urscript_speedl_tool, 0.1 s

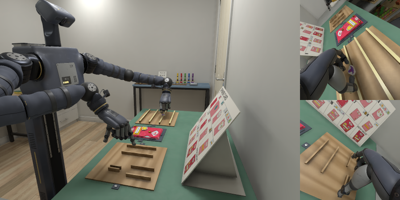R -123 320 622, 0 100 0, 97 0 -24, 72, tips 15 -12 123, 15 105 124, 6 44 74, -10 40 66, -21 39 60. L 82 382 1148, 0 100 -2, 24 2 97, 23, tips 16 -20 107, 17 -73 108, 6 -44 74, -10 -40 66, -21 -39 59. Camera 412, 0 24 97, 100 2 0

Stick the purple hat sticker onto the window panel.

speedl(in_tool([0.000, 0.000, 0.000, 0.00, 0.00, 0.00]), a=5) # right
rq_move(64) # right
set_thumb([0.000, 0.000, 0.000]) # right
set_index([0.000, 0.000, 0.000]) # right
set_middle([0.000, 0.000, 0.000]) # right
set_ring([0.000, 0.000, 0.000]) # right
set_little([0.000, 0.000, 0.000]) # right
speedl(in_tool([-0.011, 0.000, -0.004, 0.01, 0.01, 0.04]), a=5) # left
rq_move(194) # left
set_thumb([0.000, 0.000, 0.000]) # left
set_index([0.000, 0.000, 0.000]) # left
set_middle([0.000, 0.000, 0.000]) # left
set_ring([0.000, 0.000, 0.000]) # left
set_little([0.000, 0.000, 0.000]) # left
